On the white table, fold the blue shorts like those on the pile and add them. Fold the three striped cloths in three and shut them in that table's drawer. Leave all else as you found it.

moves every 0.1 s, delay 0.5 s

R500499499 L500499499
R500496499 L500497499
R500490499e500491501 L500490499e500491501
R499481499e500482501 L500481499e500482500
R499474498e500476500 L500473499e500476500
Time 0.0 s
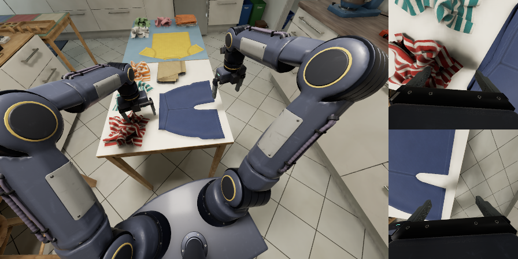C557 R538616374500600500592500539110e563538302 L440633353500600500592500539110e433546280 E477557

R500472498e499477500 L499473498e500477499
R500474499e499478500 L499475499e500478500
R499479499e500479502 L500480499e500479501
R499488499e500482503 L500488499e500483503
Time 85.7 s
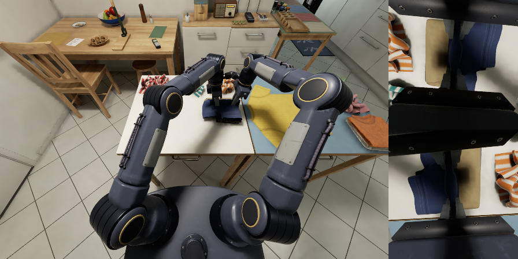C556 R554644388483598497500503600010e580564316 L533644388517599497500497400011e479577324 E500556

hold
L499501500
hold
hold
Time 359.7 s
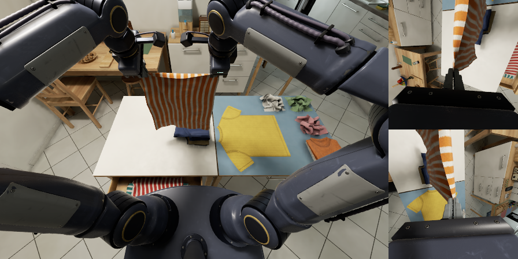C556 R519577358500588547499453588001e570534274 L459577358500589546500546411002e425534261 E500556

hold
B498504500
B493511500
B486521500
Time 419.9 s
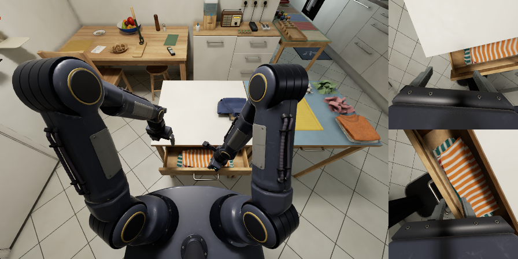C556 R523688318476597509539501592039e547554313 L461666341500600500595500469100e446543299 E500556

R494500496503489502500 L495496501
R498500497502496500497
hold
R500500499500500500500
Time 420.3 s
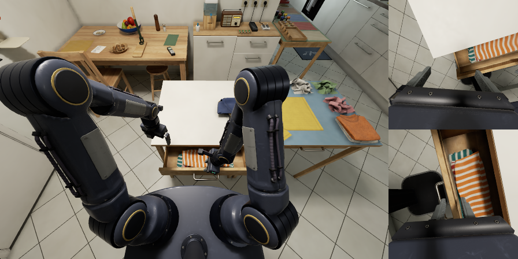C556 R517689315469595509513495599036e539555314 L455663342500600500592500461109e441542297 E500556

hold
hold
hold
R500499499
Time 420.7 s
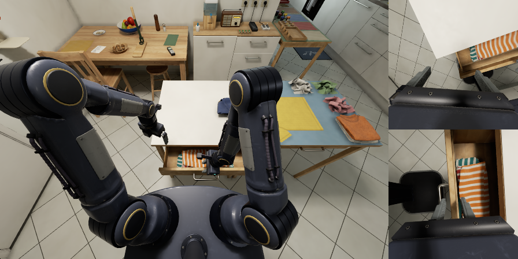C556 R514689314466594509500490600036e536557314 L453662343500600500591500458109e439542296 E500556

hold
hold
hold
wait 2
R501500499
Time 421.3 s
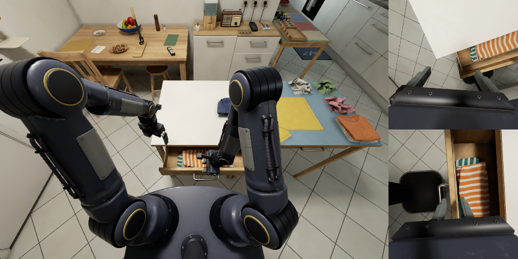C556 R514689314466594508500491600033e536557314 L453662343500600500591500458109e439542296 E500556

hold
hold
hold
B496498500
B487491499
B476484499
B471481498
B477485499
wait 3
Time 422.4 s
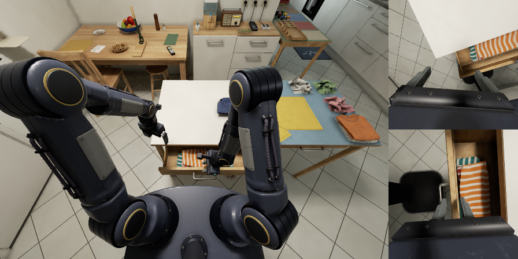C557 R515690313466594508500491600033e537557313 L453662342500600500591500458109e440542295 E500556

hold
hold
hold
hold
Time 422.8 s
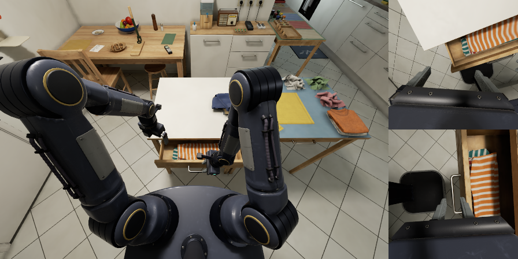C556 R514689315465593509500490600033e535557316 L453661344500600500591500458109e438542298 E500556

hold
R500505499
R500511499
R500516499
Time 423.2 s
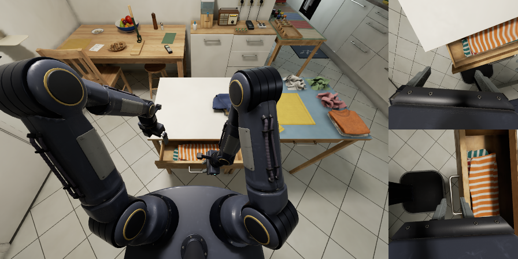C556 R515690314466594508500491600033e536557314 L453662343500600500591500458109e439542296 E500556

R500519499
R501521499
R501522499
R500523499
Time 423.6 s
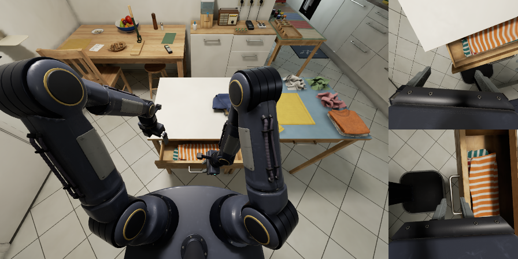C556 R514690314466593508500491600033e535557315 L453662343500600500591500458109e439542296 E500556

R500523499
R500522499
R501519499500500500500
R501516499
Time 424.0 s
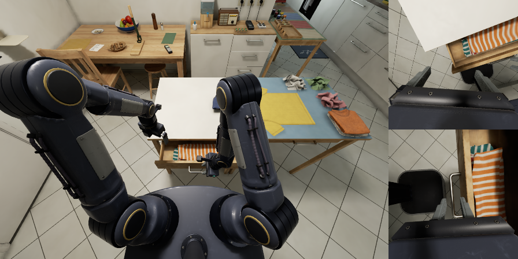C556 R515698314466594508500491600033e529566320 L453662343500600500591500458109e439542296 E500556

R501514499
R500508499
R500503499
hold
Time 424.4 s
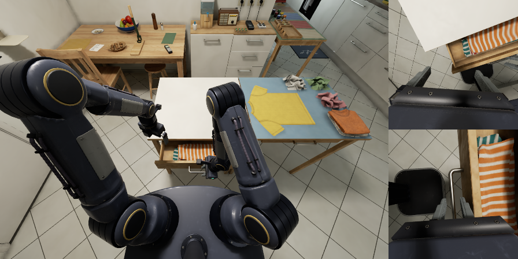C556 R514707314466594508500491600033e523577324 L453662343500600500591500458109e439542296 E500556

hold
R500499499500500500495
hold
hold
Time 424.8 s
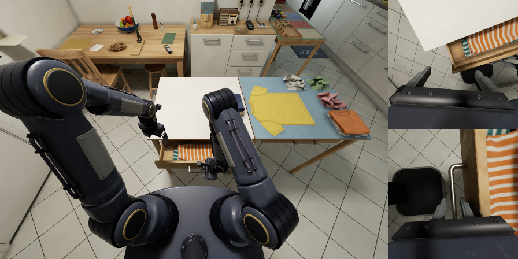C556 R515713314466594508500491600033e521583327 L453662343500600500591500458109e439542296 E500556

R501500499500500500495
hold
R501499500500500500495
R500499500
R500499499500500500495
R500500499
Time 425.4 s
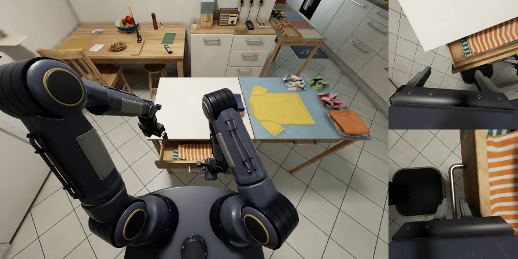C556 R514713314466594508500491600028e521583327 L453662343500600500591500458109e439542296 E500556

R500500498500500500496
hold
hold
hold
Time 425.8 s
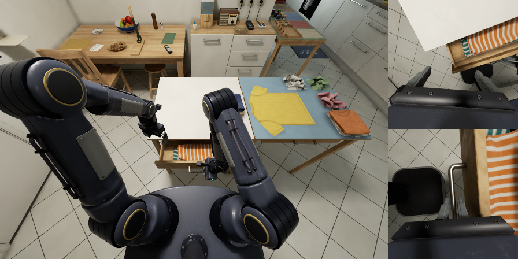C556 R515713314466594508500491600018e522583327 L453662343500600500591500458109e439542296 E500556

R500500498500500500497
R500500498500500500497
R500500498500500500497
R500500498500501500497
R500500498500501500497
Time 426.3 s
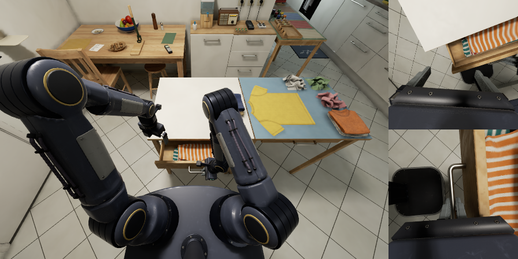C556 R514713314466594508499491600012e522583327 L453662343500600500591500458109e439542296 E500556

R500500498500500500505
R500500500501500500500
R500500504504501500500
R500500508507501500500
R500500512509501500500
R500500515510501500500
R500500516509501500500e484507494
R500500517509501500500
R500500517509501500500
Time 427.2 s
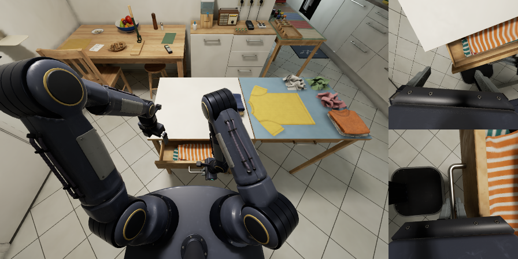C556 R514713314466593510499489599012e520584326 L453662343500600500591500458109e439542296 E500556

R500499517510501500500
R500499517510501500500
R500499517510501500500
R500499518511501501500
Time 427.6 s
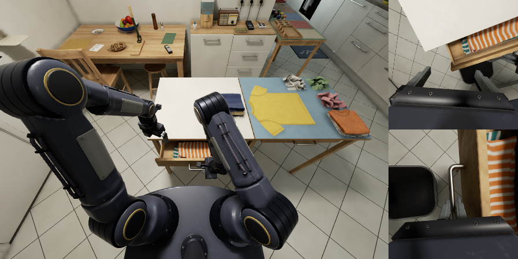C556 R514713319466592520499478598012e514586325 L453662343500600500591500458109e439542296 E500556

R500499519512501501500
R500499520512501500500
R500499519512502500500
R500499519512501500500
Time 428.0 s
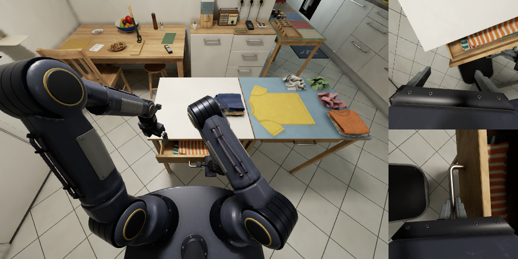C556 R514713325466589531499466594012e510589323 L453662343500600500591500458109e439542296 E500556

R500499519513501501500
R500498520513501501500
R500498519512501500500
R500498518511501500500
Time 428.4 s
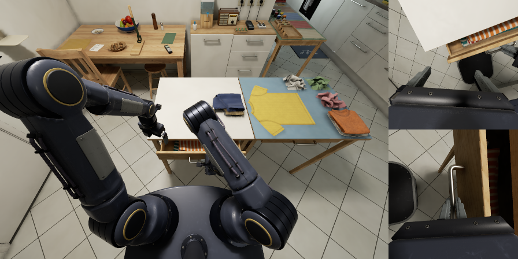C556 R514713331465583543499453588012e506593322 L453662343500600500591500458109e439542296 E500556

R500498517510501501500
R500498518510501501500
R500498518510501501500
R500498518510501500500
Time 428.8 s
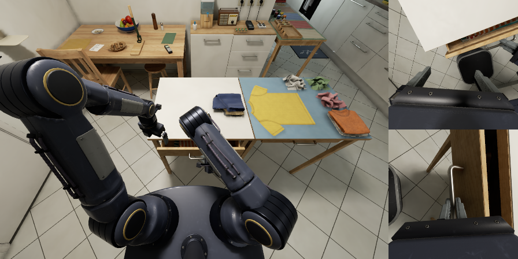C556 R514712338465575556499440580012e503599321 L453662343500600500591500458109e439542296 E500556

R500498517510501500500
R500498517510501501500
R500498516510501501500
R500498515510501501500e496514498
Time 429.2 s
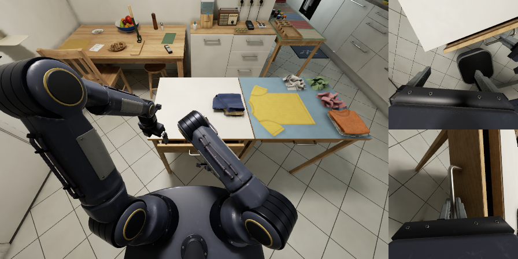C556 R514712345465567566499430571012e501604321 L453662343500600500591500458109e439542296 E500556

R500498513508501501500e497512498
R500498512506501501500e499507500
R500498512504501501500e502502502
R500498512504501501500
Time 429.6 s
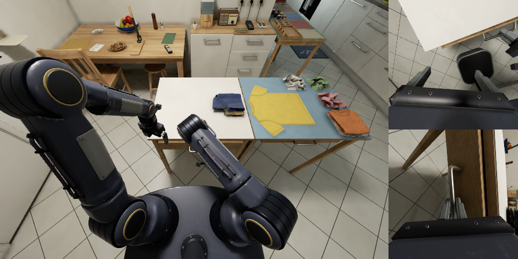C556 R514712351465558574499421562012e501609321 L453662343500600500591500458109e439542296 E500556

R500498511
R500498509503501500500
R500498507503501500500
hold
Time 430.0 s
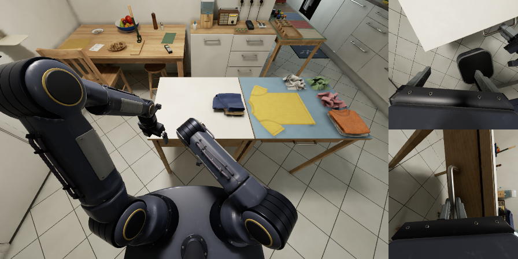C556 R514711355465550579500416554012e500613320 L453662343500600500591500458109e439542296 E500556

hold
R500498502501500501500
hold
hold
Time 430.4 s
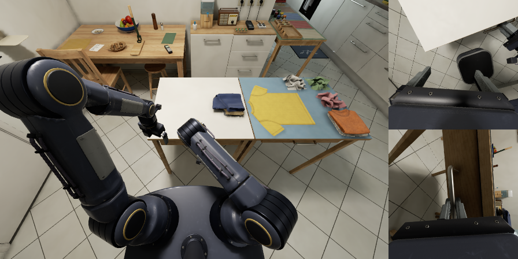C556 R514712359466548581500414551012e500614321 L453662343500600500591500458109e439542296 E500556

hold
R500498502
R500498503
R500498504
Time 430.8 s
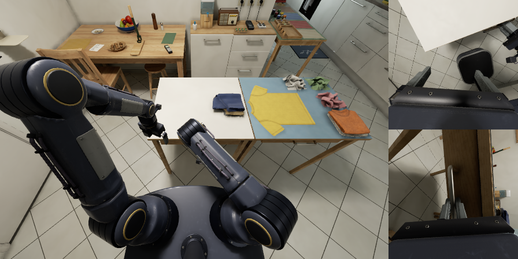C556 R514712360466547582500413550012e500615321 L453662343500600500591500458109e439542296 E500556

R500498504
R500498504
R500498503
R500498502
R500498502
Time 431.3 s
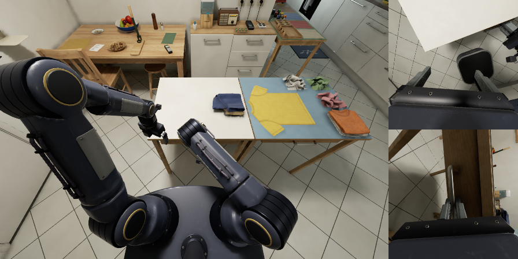C556 R514712361466547582500413549012e500615321 L453662343500600500591500458109e439542296 E500556

R500498503
R500498503
R500498504
R500498505
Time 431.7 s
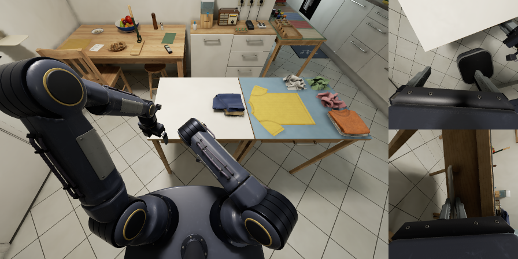C556 R514712363466546582500413549012e501614321 L453662343500600500591500458109e439542296 E500556

R500499499500500500500
hold
hold
hold
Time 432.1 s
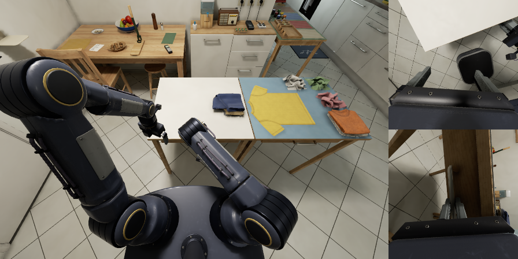C556 R514712363466547582500413549012e501614321 L453662343500600500591500458109e439542296 E500556

hold
hold
R500499500501500501522
hold
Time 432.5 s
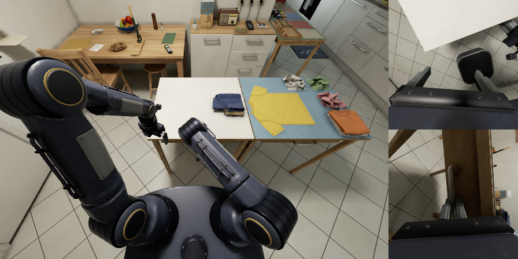C556 R514712363466547581500413550012e501614321 L453662343500600500591500458109e439542296 E500556

hold
hold
hold
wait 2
R500499499
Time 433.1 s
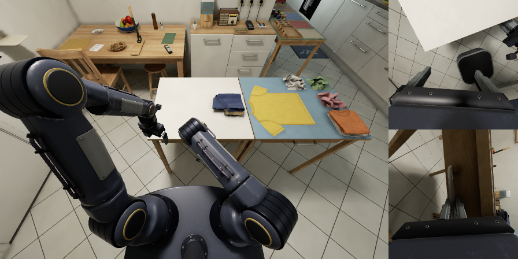C556 R514712363465546582500413549012e501614322 L453662343500600500591500458109e439542296 E500556

hold
hold
hold
R503497493
R506494487
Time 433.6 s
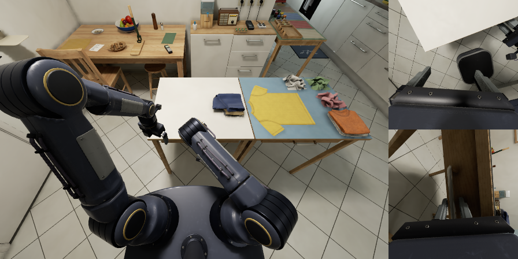C556 R514711364465546582500413549034e501614321 L453662343500600500591500458109e439542296 E500556

R508491482500500499500
R509489480500500499503
R509488479
R510488479499500500509
R511488478494500500500
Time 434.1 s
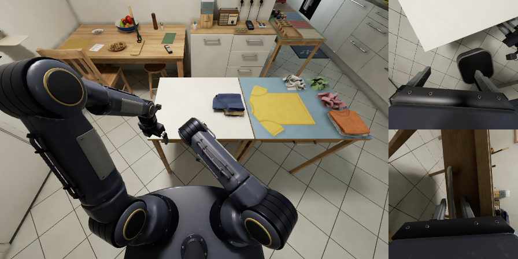C556 R514711363465546582500413549034e501614321 L453662343500600500591500458109e439542296 E500556

R512488478489500500514
R513487477487500500500
R515486475486500500506
R515485475486500500500
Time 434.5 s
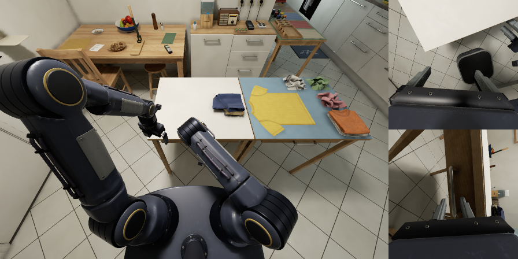C556 R518707355466547582499413549034e500613321 L453662343500600500591500458109e439542296 E500556

R515484477487500501507
R515484479487500501500
R515484481486500500507
R514484485486500500500
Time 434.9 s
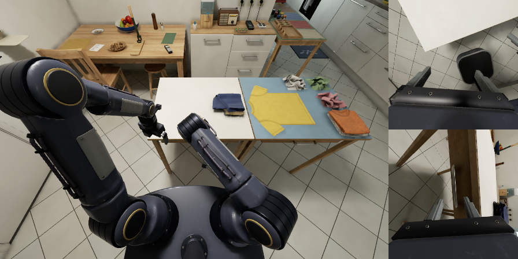C556 R522702346466557575499420560050e501606321 L453662343500600500591500458109e439542296 E500556

R514485489486501500504
R515486493488507500500e512464490
R514485497490513500504e509464486
R514485500490516500500e510463483
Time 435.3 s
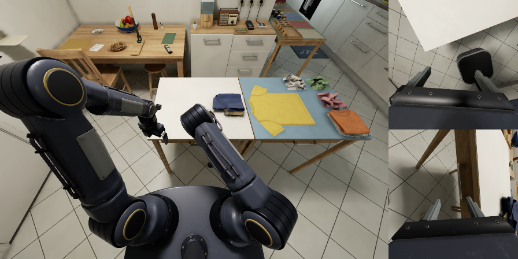C556 R528696337465570563500433574063e505594322 L453662343500600500591500458109e439542296 E500556

R514485501490517500504
R514485501490517500500
R513485501491517500504
R513485502491517500500
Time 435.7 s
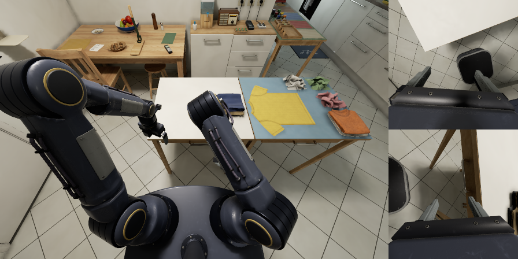C556 R534690332467580550503448586074e511579319 L453662343500600500591500458109e439542296 E500556

R513485502490517500504
R513485502490516500500
R513486502490516500504
R511489501491514500500
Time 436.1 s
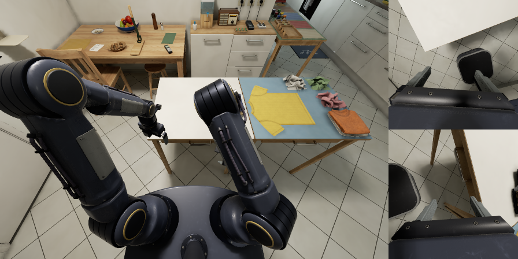C556 R540684332478587544523461589082e516564312 L453662343500600500591500458109e439542296 E500556

R508492500492512500500
R507493500494510500504
R508491502495511499500e576499490
R510489504495512499500
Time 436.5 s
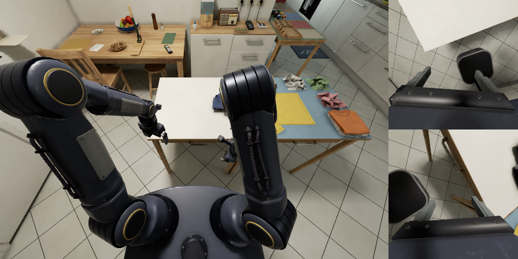C556 R545678334488593536544473585090e530549303 L453662343500600500591500458109e439542296 E500556

R509489502493512500504
R507489500491514501500
R507489500491515500504
R507490500491516500500
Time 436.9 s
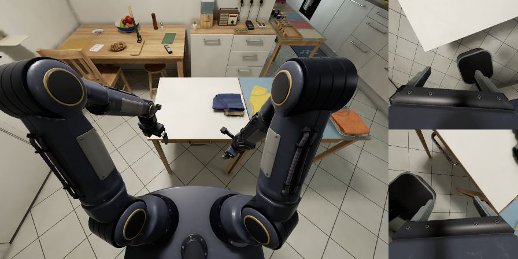C556 R548674334493596527559483579098e554542298 L453662343500600500591500458109e439542296 E500556

R507490500490516500504
R506491500490517501500
R505492499491516501500
R503495498494510500500
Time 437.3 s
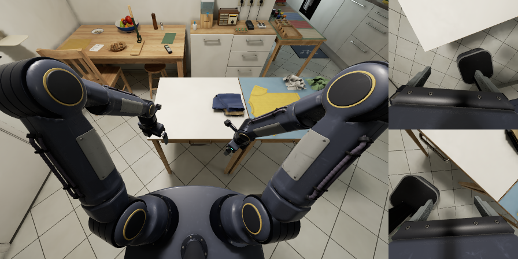C556 R552670336498598518573489568102e575543294 L453662343500600500591500458109e439542296 E500556

hold
hold
hold
hold
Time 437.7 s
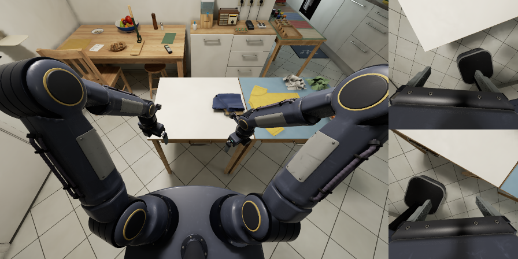C556 R555666336500600505586497550110e579544293 L453662343500600500591500458109e439542296 E500556

hold
hold
hold
hold
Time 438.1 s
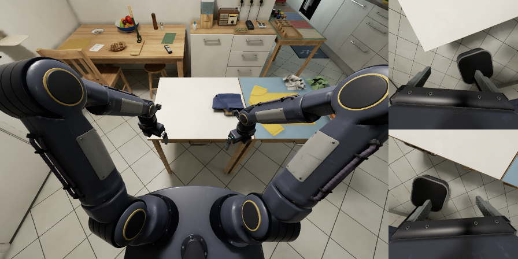C556 R556664336500600499591500542110e579544293 L453662343500600500591500458109e439542296 E500556

hold
hold
hold
hold
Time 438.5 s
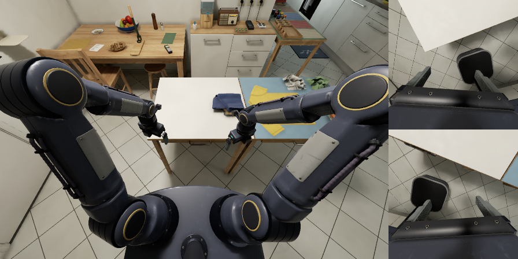C556 R556664336500600500590500543110e579544293 L453662343500600500591500458109e439542296 E500556

hold
hold
hold
hold
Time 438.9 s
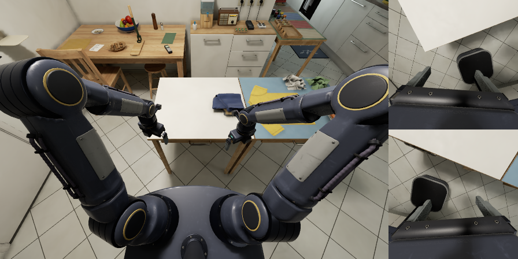C556 R556664336500600500590500543110e579544293 L453662343500600500591500458109e439542296 E500556

done
